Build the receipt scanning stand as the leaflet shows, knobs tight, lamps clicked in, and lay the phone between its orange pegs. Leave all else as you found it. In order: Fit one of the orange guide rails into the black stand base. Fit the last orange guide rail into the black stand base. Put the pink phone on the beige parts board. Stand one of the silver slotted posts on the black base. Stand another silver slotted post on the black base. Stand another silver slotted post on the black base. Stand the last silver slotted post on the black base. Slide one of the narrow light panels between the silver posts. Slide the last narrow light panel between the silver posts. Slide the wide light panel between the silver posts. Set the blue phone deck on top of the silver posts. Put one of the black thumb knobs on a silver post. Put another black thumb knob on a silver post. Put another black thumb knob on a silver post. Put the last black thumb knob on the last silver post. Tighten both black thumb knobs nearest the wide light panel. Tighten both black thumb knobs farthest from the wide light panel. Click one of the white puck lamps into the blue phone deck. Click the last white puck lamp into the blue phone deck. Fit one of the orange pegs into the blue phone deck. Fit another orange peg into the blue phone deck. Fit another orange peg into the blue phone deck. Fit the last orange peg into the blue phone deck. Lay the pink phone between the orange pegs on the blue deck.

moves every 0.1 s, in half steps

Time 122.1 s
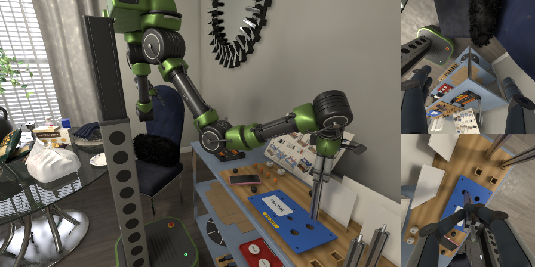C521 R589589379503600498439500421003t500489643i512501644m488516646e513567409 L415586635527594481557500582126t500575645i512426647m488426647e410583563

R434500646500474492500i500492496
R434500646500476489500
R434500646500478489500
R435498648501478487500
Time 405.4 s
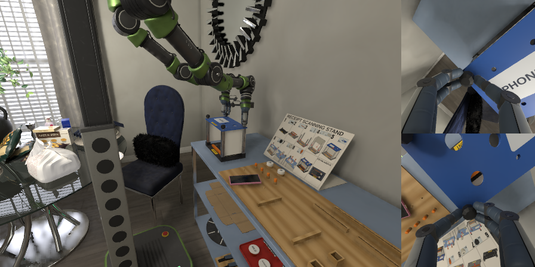C521 R565592529506598517531482593018t500482645i512518647m488518646e508516474 L546592588512598516441520422019t500518645i512482647m488481646e474517554

R494498497499650501500 L494496500500650503500
R494498497499650501500 L494496500500650503500
R496498499499650501500 L496496502500650503500
R496498499500650503500 L496498502501650501500
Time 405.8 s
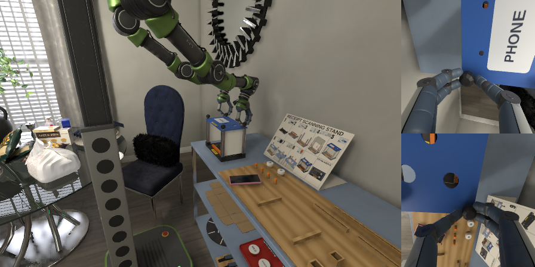C521 R565592529516598509584482552018t500482645i512518647m488518646e510515473 L546592589519598505405520478019t500518645i512482647m488481646e475516553

R494498500500650503500 L496498502501650501500
R496498502501650501500 L496498502501650501500
R497498500501650501500 L499496501501652501500
R499498501501650501500 L499498501501652501500
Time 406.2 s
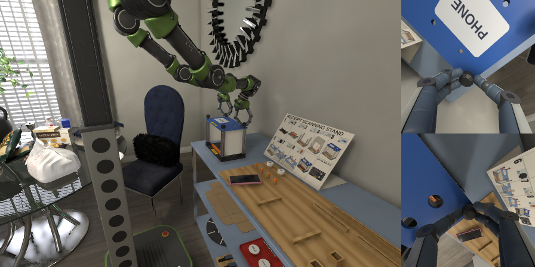C521 R565592529517598494593482467018t500482645i512518647m488518646e509520469 L546592589516598488423520561019t500518645i512482647m488481646e473520550

R500498500501650501500 L501498501503650500500
R500498500500650500500 L500498500503650500500
R500498500500650500500 L501498499503650500500
R500498500501650499500 L503496497503650500500
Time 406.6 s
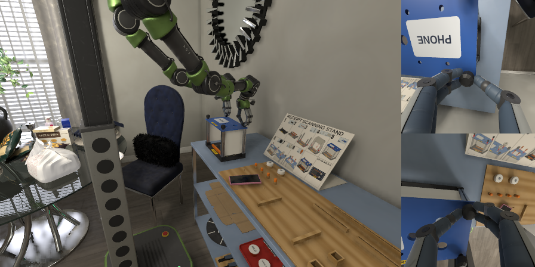C521 R566592529507598483541482411018t500482645i512518647m488518646e505526465 L547592589502598480490520597019t500518645i512482647m488481646e468525547

R500498500501644499500 L501498499503642500500
R500498500504606498500 L501496499501606499500
R500498500503562500500t500507498i500492497
R499498499501526499500
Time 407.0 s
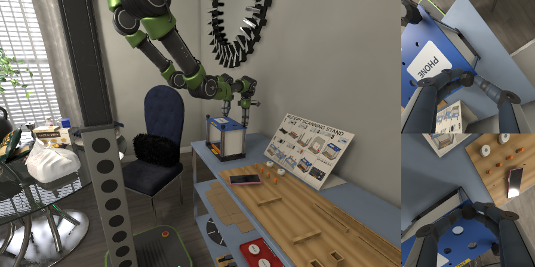C521 R566592529496598483481483403019t500482645i512518647m488518646e501530462 L547592589490598484549519585019t500518645i512482647m488481646e465528547

hold
hold
hold
Rt500506498i500495498m500495498 Lt500494498i500506498m500504499
R497498497500498500500t500502499i500498499m500498499 L497498497500498500500t500498499i500502499m500502499
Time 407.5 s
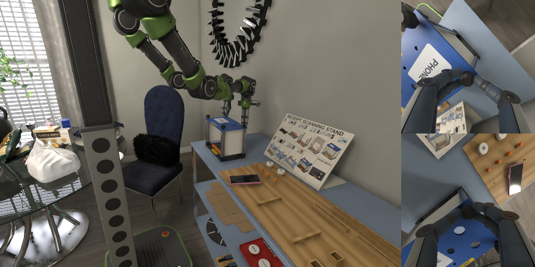C521 R566592529496598483477482404019t500482645i512517646m488518646e501530462 L547592589490598484552519583019t500518645i512482647m488481646e465528547

R497498497500494500500t500499500i500501500m500501500 L497496497500494500500t500501500i500499500m500499500
R497496497500482500500t500498500i500502500m500502500 L497496497500482500500t500502500i500498500m500498500
R497494497500446500500t500497500i500503500m500503500 L496494499500446500500t500503500i500497500m500497500
R494492497500408500500t500496500i500504500m500505500 L494492500500408500500t500504500i500496500m500496500
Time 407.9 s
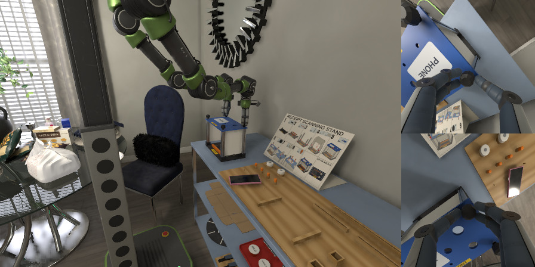C521 R566592529497598482486482403023t500479645i512520646m488520646e501530463 L547592589491598483545519587024t500521645i512480647m488479646e465528547

R494494497500376500500t500495500i500505500 L493492499500376500500t500505500i500495500m500496500
R493496496501360501500 L493494499503360500500m500498500
R494498497501354501500 L493496499503354500500t500502500i500498500
R494496497503352503500 L493498499501352501500
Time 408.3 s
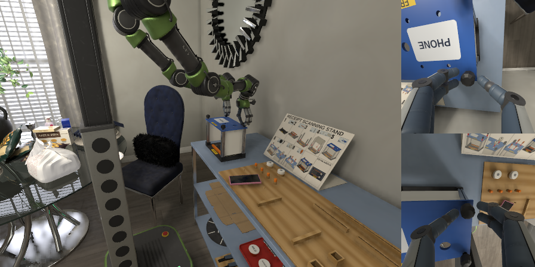C521 R565591529509598484550481416032t500475645i512524646m488524646e505526465 L546591589504598481479520596033t500526645i512475647m488476646e468525547

R493496496503352503500 L493496499501352501500
R494496495501352501500 L493498496501352501500
R494496495501352501500 L493496496501352501500
R494498495500352503500 L494496495501352501500
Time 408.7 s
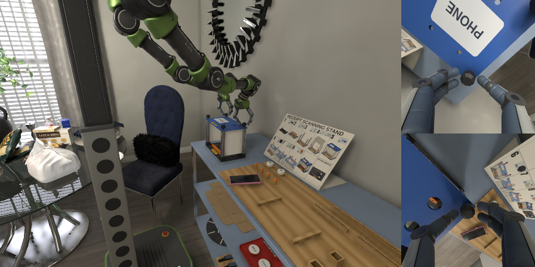C521 R565591529518598496595482476033t500474645i512524646m488524646e508521468 L546591589517598490418520553033t500526645i512475647m488476646e473520549

R496496493500352503500 L494496495499352501500
R496496493499352501500 L496496493499352501500
R497496492499352501500 L496498493499352501500
R498496493499352501500 L496496493499352501500
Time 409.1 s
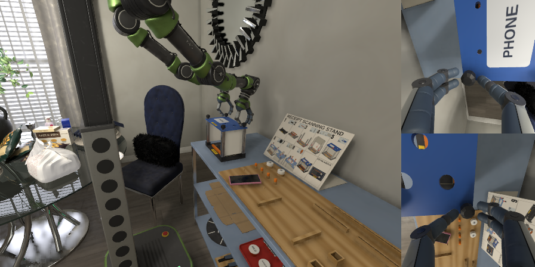C521 R566591528515598510584482551033t500474645i512524646m488524646e510516473 L547591588520598505404520479033t500526645i512475647m488476646e475516552

R498498493499352501500 L496496493499352501500
R500496494499350501500 L497496494500352500500
R500498494500350500500 L498496493500350500500
R500498494499350499500 L500498494497350500500
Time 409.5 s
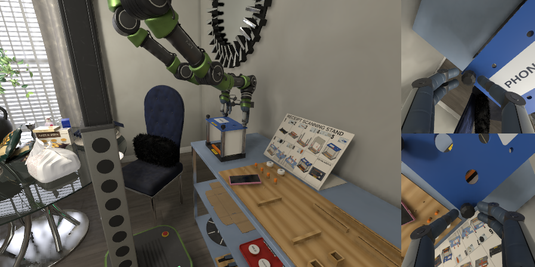C521 R566591529504598518523482596033t500474645i512524646m488524646e508517474 L547591588510598518447520417033t500526645i512475647m488476646e473517554

R500498494499352499500 L500496494499350499500
R501496496499352499500 L501498496499352499500
R503498497499352499500 L501498496499352499500
R501498499499352499500 L503498497499352499500
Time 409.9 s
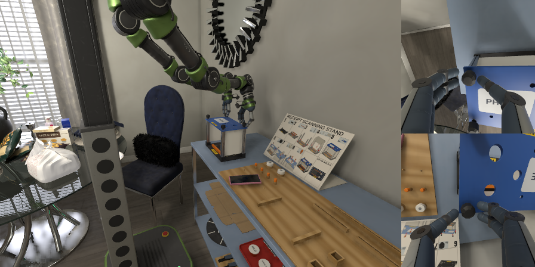C521 R566591529491598517457481588033t500474645i512524646m488524646e504522471 L547591588497598520513521403033t500526645i512475647m488476646e469522553

R501498499500352497500 L503498497499352499500
R500498500500352497500 L501498499500352497500
R500498500501350499500 L501498499500352497500
R500500500501354499500 L500500500500356497500
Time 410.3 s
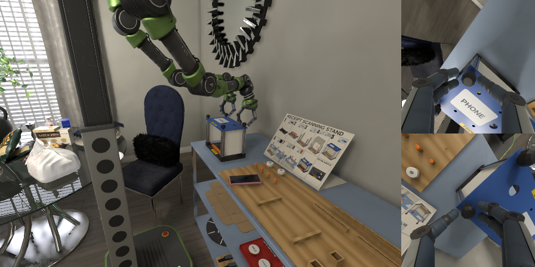C521 R566591529482598504404481522033t500474645i512524646m488524646e500527467 L547591588482598511583521449033t500526645i512475647m488476646e465526551

R500502500501374499500 L503500500500374497500
R501504501503400497500 L500502500500398497500
R501502499503436497500 L501502499501434496500
hold
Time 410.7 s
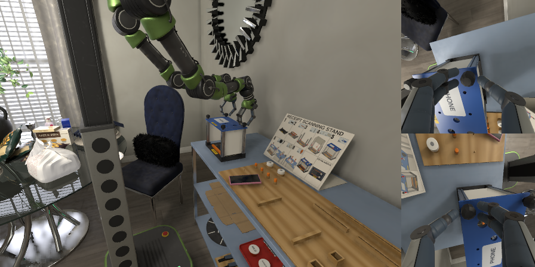C521 R566592529483598493408482464033t500474645i512524646m488524646e499530464 L547592589481598499598519505033t500526645i512475647m488476646e463529549

R500498497501486499500
hold
hold
hold
Rt500504500i500496500m500496500 Lt500496500i500505500m500504500
